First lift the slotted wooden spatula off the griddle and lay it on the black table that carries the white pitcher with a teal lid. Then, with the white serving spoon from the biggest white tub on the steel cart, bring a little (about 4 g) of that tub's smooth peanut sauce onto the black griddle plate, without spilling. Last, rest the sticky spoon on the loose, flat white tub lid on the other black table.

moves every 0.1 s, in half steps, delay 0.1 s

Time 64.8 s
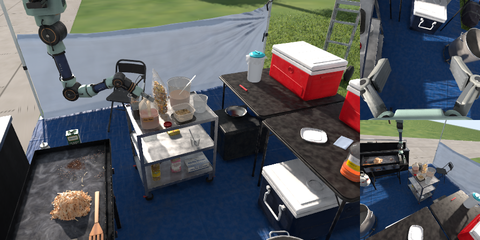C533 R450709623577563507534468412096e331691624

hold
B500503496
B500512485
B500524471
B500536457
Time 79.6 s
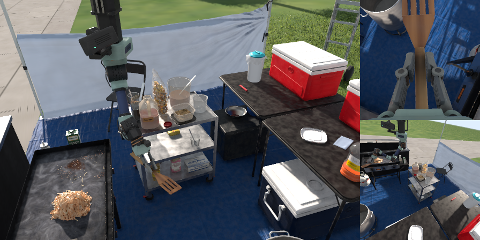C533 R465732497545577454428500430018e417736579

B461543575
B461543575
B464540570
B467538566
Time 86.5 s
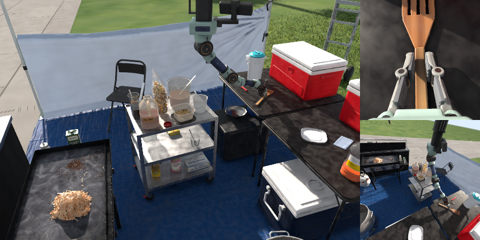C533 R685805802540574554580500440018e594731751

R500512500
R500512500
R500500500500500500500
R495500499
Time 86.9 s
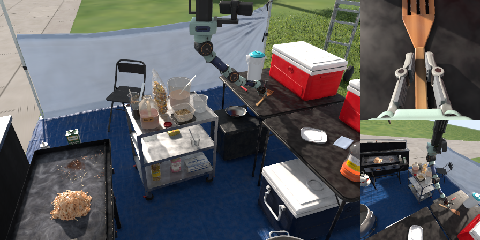C533 R685806802540574554580500440018e596729751

hold
hold
hold
hold
R499498498
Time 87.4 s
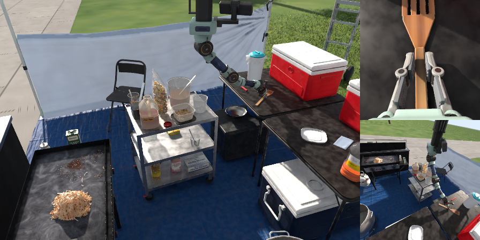C533 R685806802540574554580500440018e595730751

R499498498500502500530
hold
R501500502500500500500
hold
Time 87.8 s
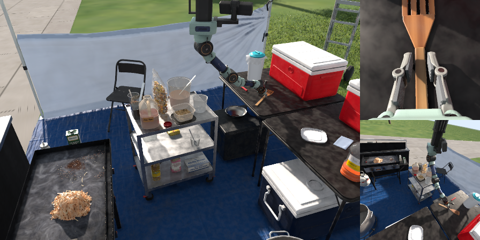C533 R684806802540574554580500440031e594731751

hold
hold
hold
hold
R496478493
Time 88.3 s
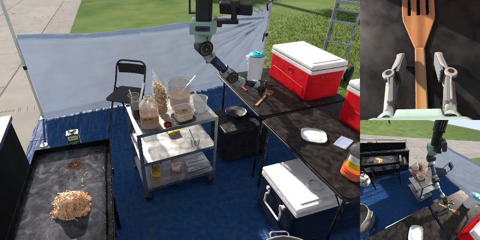C533 R685806802540574554580500440048e595731751

R490456487
R485438483498498501500
R484422484
R481410483498498501500
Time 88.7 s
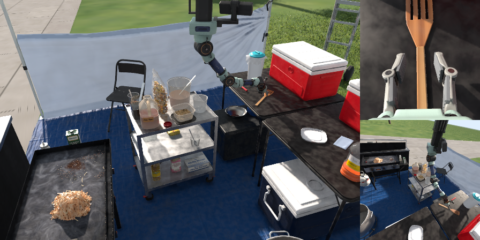C533 R682796799540575553580500440048e588737748

R476406486498496501500
R477404493499492503500
R476398495499492503500
R476406495499492503500
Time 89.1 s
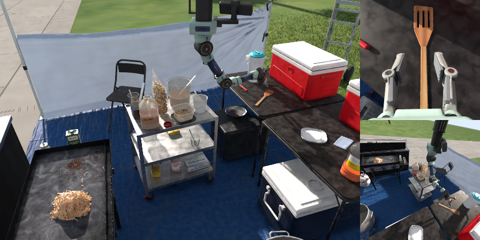C533 R677775797538575554582500443048e582741746

R478418499498492504500
R486434499
R491456501498496501500
R493478500
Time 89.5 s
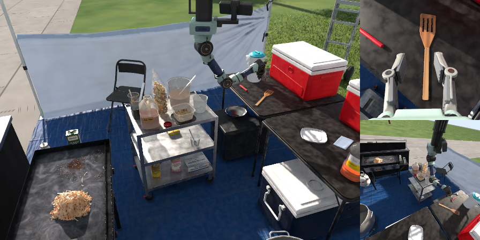C533 R673759796535577554584500446048e583740746

R498494501501498502500
hold
hold
R500498500
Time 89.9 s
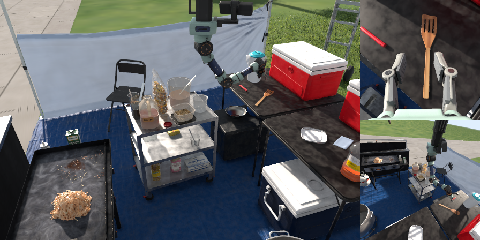C533 R673757796534577554585500447048e584740746

R500494500
R500486500e500486500
R500478500e500474500
R500470500e500466500
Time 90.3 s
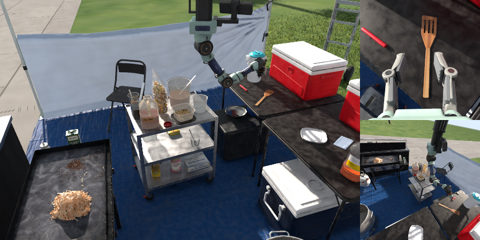C533 R673754796534577554585500447048e584739746

R500462500e500462500
R500452500e503456501
R500446500e503454501
R500450500e503456501
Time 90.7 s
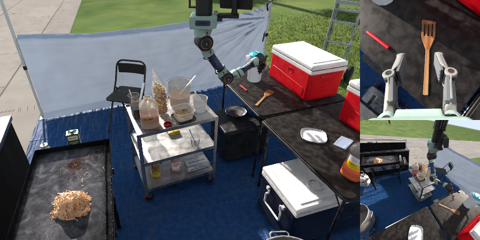C533 R673745796534577554585500447048e584730746

R500456500e502458499
R500460500e500458500
R500458500e500456500
R500458500e500458500
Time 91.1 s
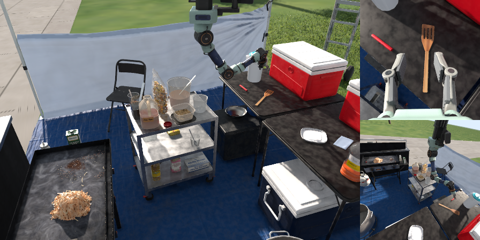C533 R673736796534577554585500447048e584721746

R500460500e500458500
R500458500e500458500
R500460500e500458500
R500458500e500458500
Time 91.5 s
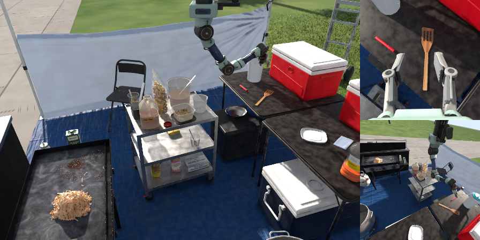C533 R673726796534577554585500447048e584712746

R500460500e500458500
R500460500e500460500
R500460500e500460500
R500458500e500460500
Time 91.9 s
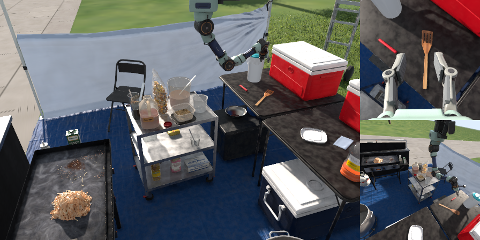C533 R673717796534577554585500447048e584703746

R500460500e500460500
R500460500e500460500
R500462500e500460500
R500460500e500458500
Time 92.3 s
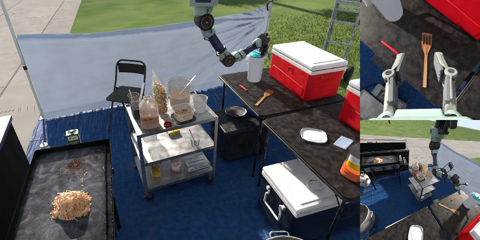C533 R673710796534577554585500447048e584694746

R500460500e500460500
R500462500e500460500
R500460500e500460500
R500464500e497460499
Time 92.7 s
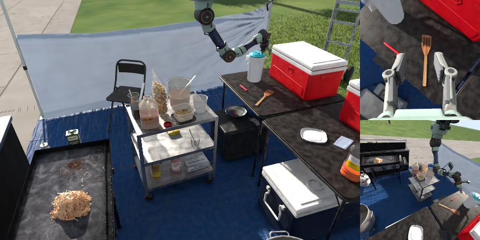C533 R673700796534577554585500447048e584685746

R500472500e496462498
R500482500e497474499
hold
hold
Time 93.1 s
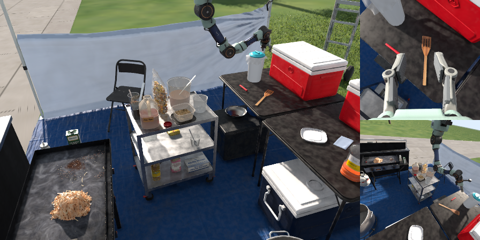C533 R673695796534577554585500447048e584678746

hold
B499499503
B498495510
B497491519
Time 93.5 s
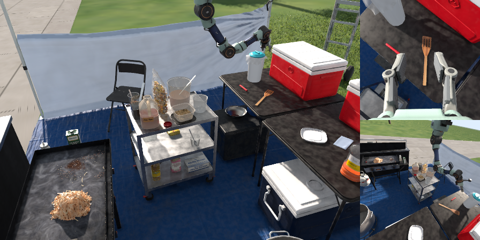C533 R672695797534577555585500448048e584678746

B496487528
B495483536
B494480543
B493477551
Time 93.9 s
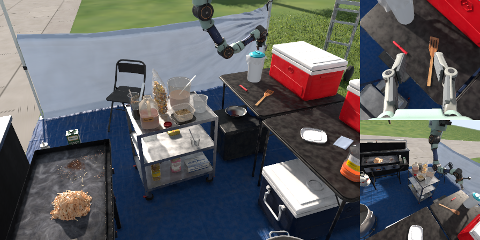C533 R663695803528577557590500456048e580678745

B492474557
B491470563
B491468568
B490466573
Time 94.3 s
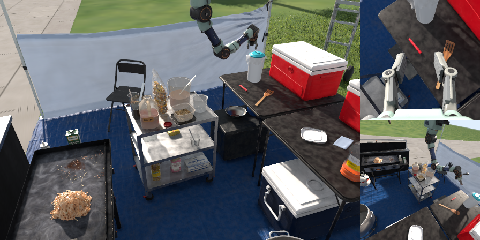C533 R643695813518577561596500472048e573678741

B490464578
B489462581
B490462581
B490462582
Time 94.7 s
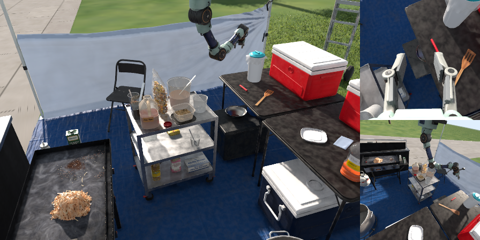C533 R616695820503577564600500495048e564678734

B490461583
B489462582
B489462580
B490464577
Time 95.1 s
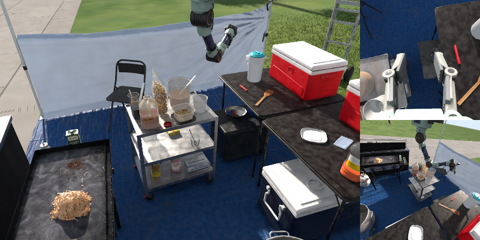C533 R586695820487577563598500520048e557678724

B491466573
B491469567
B491471564
B492474557
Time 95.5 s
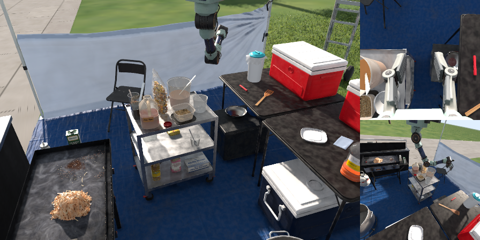C533 R560695815474577558591500541048e553678714

B493476551
B494479544
B494483536
B496488527
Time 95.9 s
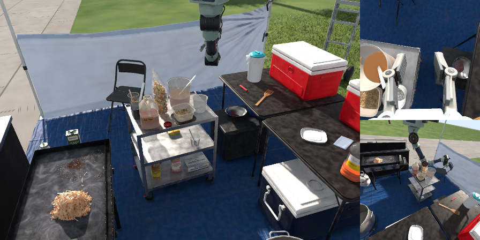C533 R544695808466577554584500554048e551678707

B498493518
B500497510
hold
hold
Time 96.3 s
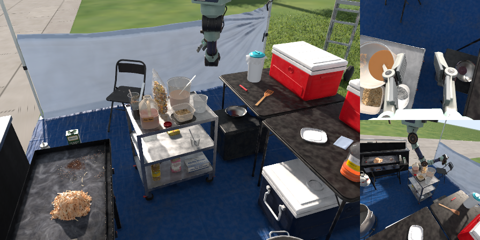C533 R539695806463577552582500558048e550678704

hold
hold
R498504497502488492500
R493510492506474483500
R491514489509462472500
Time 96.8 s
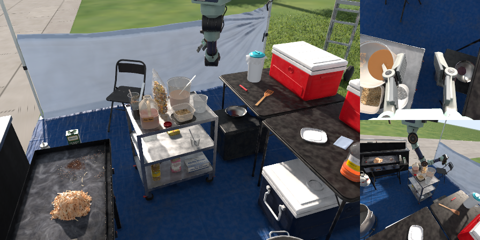C533 R539695806463577552580498560048e550678705

R489518485509452464500
R486518485511446463500
R486520485512442461500
R488522484510442462500
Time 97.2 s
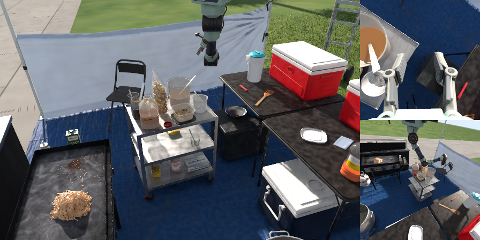C533 R536699803466582545552476582048e549677705

R485520483510438462500
R488520484509438464500
R488520484508438465500
R488520484508436465500
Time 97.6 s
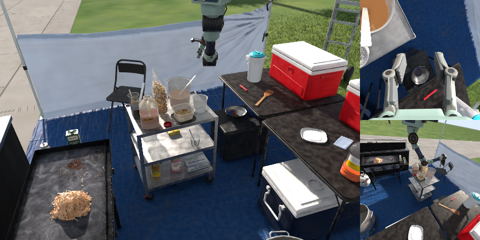C533 R534703800471587539509462592048e546677705

R487520482508434465500
R487520482506434466500
R488518484505434469500
R488518484503434470500
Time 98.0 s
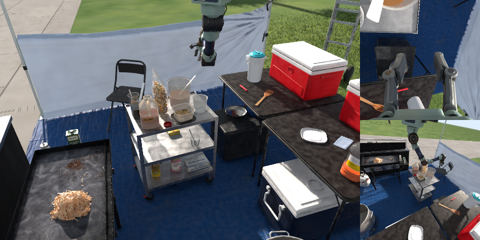C533 R531708795478593530449463578048e544677705

R490520483502434471500
R487518482500432472500
R490518483500432472500
R490518483499432475500
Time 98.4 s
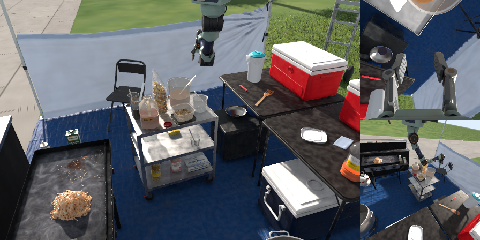C533 R528712792485596523412477542048e541677705

R489520481498430476500
R488518484498430476500
R488516484496432477500
R490516483494432478500
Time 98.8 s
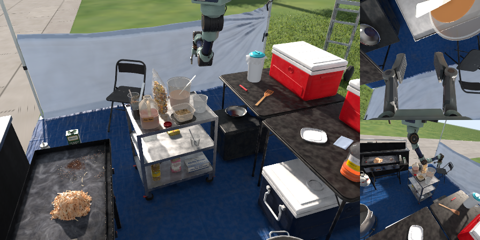C533 R526716788494598516401495491048e538677705

R490518483492432479500
R490518483491430480500
R488516484491430480500
R490516483489430481500
